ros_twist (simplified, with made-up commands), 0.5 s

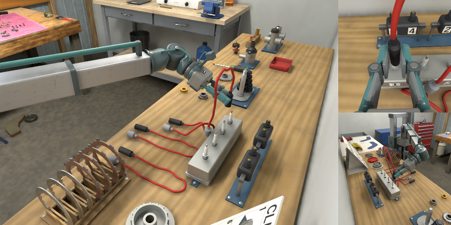R 712 -741 1007, -16 -89 -42, -98 18 0, 15. Base. Camera -3 -822 1438, 76 30 -58, 37 -93 0

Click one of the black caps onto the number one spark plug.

twist: {linear: {x: 0.002, y: -0.010, z: -0.003}, angular: {x: 0.00, y: 0.00, z: 0.00}}
gripper: {position: 0.000}
cmd_vel: {linear: {x: 0.000, y: 0.000}, angular: {z: 0.000}}
